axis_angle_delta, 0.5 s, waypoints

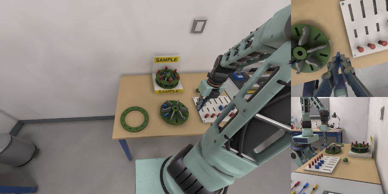R 362 -212 929, 0 -1 -100, -1 -100 1, 7. Base. Camera -3 131 1463, 65 -4 -76, -6 -100 0

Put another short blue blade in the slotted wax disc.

position: -3.2 11.5 -1.2; rotation: 0.73 0.08 -0.68 0.7; gripper: 0.0
base: 0.0 0.0 0.0
